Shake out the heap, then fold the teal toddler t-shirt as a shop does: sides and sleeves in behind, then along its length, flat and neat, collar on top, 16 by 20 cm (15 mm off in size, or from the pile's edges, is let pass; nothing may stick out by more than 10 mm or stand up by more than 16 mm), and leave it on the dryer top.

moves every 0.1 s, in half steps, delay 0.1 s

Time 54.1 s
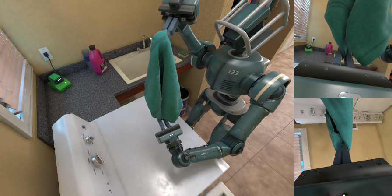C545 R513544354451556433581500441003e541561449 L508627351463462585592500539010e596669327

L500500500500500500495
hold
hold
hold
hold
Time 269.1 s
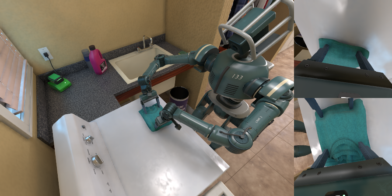C545 R500682400522589460412500452094e519640489 L514683373485595527412500452086e584634315

R489504517
R489504517
R489502517
R489502517
R489502517
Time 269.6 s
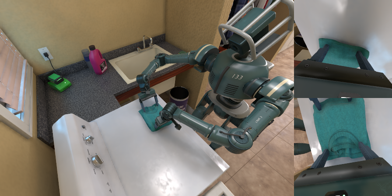C545 R497682404522589460412500452094e520640492 L514683373485595527412500452086e584634315

R491500514
R491500514
R492498512
R494490510
R495480507502500502500
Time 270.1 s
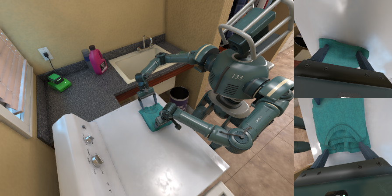C545 R496682408522589460412500452094e521639494 L514683373485595527412500452086e584634315

R495468505
R495460505502500502500
R495460505502500502500e496478499
R498468502504500501500
R498482500
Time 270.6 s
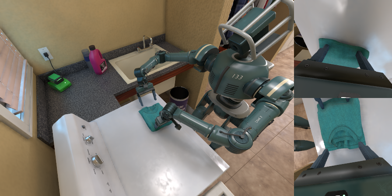C545 R495672409521591463412500452094e520635494 L514683373485595527412500452086e584634315

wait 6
R498502500
hold
hold
hold
R498500502502510498500
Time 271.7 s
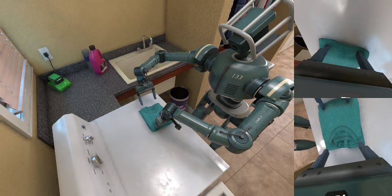C545 R494671409521591463412501452094e520635494 L514683373485595527412500452086e584634315

R497498503505520495500
R497498505509526494500
R497498505509526494503
R495498505509526494500
R493496506508528492500
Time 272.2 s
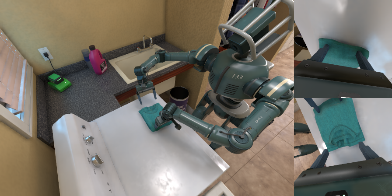C545 R494671410518592465405507470097e520634494 L514683373485595527412500452086e584634315

R493496506508528492500
R495496505509528494500
R495496507509530494500
R495496507508530492500
R495498505508530492500
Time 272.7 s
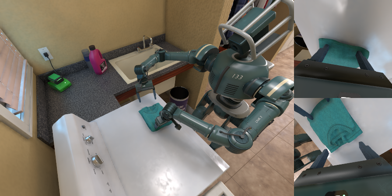C545 R493670412515594468401515498097e520632494 L514683373485595527412500452086e584634315

R495498505510530491503
R497498505510530491500
R497498505508530492500
R497500503508530492500
R497500503511530493500
